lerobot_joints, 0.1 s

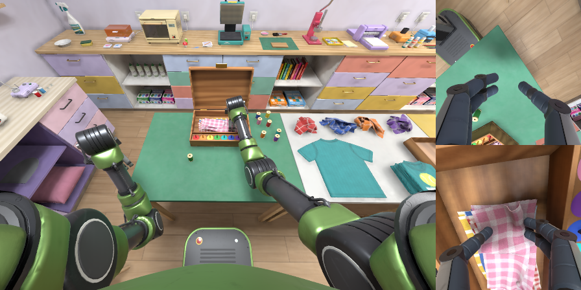R joints -13 39 66 -11 -66 -163, 741 -86 832, 0 0 -100, -100 4 0, 52, tips 0 -35 146, 12 34 147, -12 34 147. L joints 24 9 139 -16 -110 -167, 414 402 962, 0 0 -100, 67 74 0, 33, tips 0 26 145, 12 -25 146, -12 -24 146. Torso joints 538. Base. Head 0 55. Camera 106 1 1533, 57 0 -82, 0 -100 0
{"right_j1.pos": -13.2, "right_j2.pos": 38.6, "right_j3.pos": 65.5, "right_j4.pos": -11.0, "right_j5.pos": -65.7, "right_j6.pos": -163.2, "right_grip.pos": 42, "right_thumb_x.pos": 0.0, "right_thumb_y.pos": -35.5, "right_thumb_z.pos": 145.6, "right_index_x.pos": 11.5, "right_index_y.pos": 34.1, "right_index_z.pos": 146.7, "right_middle_x.pos": -11.5, "right_middle_y.pos": 34.0, "right_middle_z.pos": 146.5, "left_j1.pos": 24.3, "left_j2.pos": 9.3, "left_j3.pos": 138.8, "left_j4.pos": -15.8, "left_j5.pos": -109.6, "left_j6.pos": -166.9, "left_grip.pos": 26, "left_thumb_x.pos": 0.0, "left_thumb_y.pos": 25.6, "left_thumb_z.pos": 145.2, "left_index_x.pos": 11.5, "left_index_y.pos": -24.7, "left_index_z.pos": 146.4, "left_middle_x.pos": -11.5, "left_middle_y.pos": -24.2, "left_middle_z.pos": 146.5, "t1.pos": 537.7, "forward.pos": 0.0, "left.pos": 0.0, "turn_left.pos": 0.0, "pan.pos": -0.1, "tilt.pos": 55.1}

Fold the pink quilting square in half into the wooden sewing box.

{"right_j1.pos": -13.1, "right_j2.pos": 38.6, "right_j3.pos": 65.3, "right_j4.pos": -11.0, "right_j5.pos": -65.5, "right_j6.pos": -163.2, "right_grip.pos": 42, "right_thumb_x.pos": 0.0, "right_thumb_y.pos": -38.0, "right_thumb_z.pos": 145.5, "right_index_x.pos": 11.5, "right_index_y.pos": 34.2, "right_index_z.pos": 146.7, "right_middle_x.pos": -11.5, "right_middle_y.pos": 34.2, "right_middle_z.pos": 146.5, "left_j1.pos": 24.3, "left_j2.pos": 9.3, "left_j3.pos": 138.8, "left_j4.pos": -15.8, "left_j5.pos": -109.6, "left_j6.pos": -166.9, "left_grip.pos": 27, "left_thumb_x.pos": 0.0, "left_thumb_y.pos": 25.7, "left_thumb_z.pos": 145.2, "left_index_x.pos": 11.5, "left_index_y.pos": -25.0, "left_index_z.pos": 146.3, "left_middle_x.pos": -11.5, "left_middle_y.pos": -24.4, "left_middle_z.pos": 146.4, "t1.pos": 537.7, "forward.pos": 0.0, "left.pos": 0.0, "turn_left.pos": 0.0, "pan.pos": -0.1, "tilt.pos": 55.0}
